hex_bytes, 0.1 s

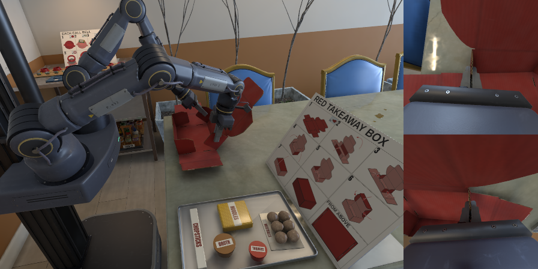R 32 505 789, -25 97 2, 26 9 -96, 2. L -12 511 1027, 66 74 -6, 3 -10 -99, 2. Base. Camera 571, -3 52 85, 100 5 0

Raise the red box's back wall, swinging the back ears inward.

800800800800800800FFE800800800800800800D57800800800
